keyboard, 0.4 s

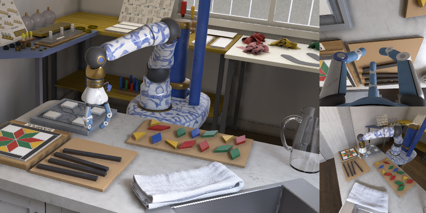R -185 703 1588, 0 100 1, 57 1 -82, 37, tips 0 -27 147, 23 13 147, -23 14 147. Base. Camera 789, 3 36 93, 100 -7 0

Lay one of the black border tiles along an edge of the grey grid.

> d8 f12 s86 q12 x1
